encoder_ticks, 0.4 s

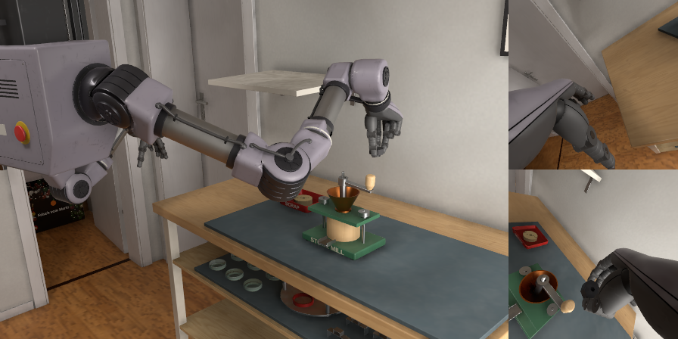R joints 28 57 96 59 -85 1, 536 -551 289, 0 0 -100, 100 7 0, 27, tips 15 25 124, 22 68 125, 5 66 125, -12 43 55, -28 40 50. L joints 21 2 108 2 -92 1, 555 281 150, 0 0 -100, -100 0 0, 96, tips 15 12 123, 26 -105 124, 5 -106 125, -16 -106 122, -40 -102 103. Torso joints 524. Base. Camera -636 -1012 641, 77 55 -30, 57 -82 -5
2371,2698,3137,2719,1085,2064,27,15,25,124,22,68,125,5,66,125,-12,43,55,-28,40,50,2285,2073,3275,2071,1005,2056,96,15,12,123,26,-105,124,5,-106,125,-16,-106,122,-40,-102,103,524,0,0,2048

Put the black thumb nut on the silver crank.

2372,2659,3180,2802,1051,1930,12,17,41,120,21,58,123,5,60,123,-12,43,56,-28,40,50,2285,2073,3275,2072,1005,2056,96,15,12,123,26,-105,124,5,-106,125,-16,-106,122,-40,-102,103,524,0,0,2048
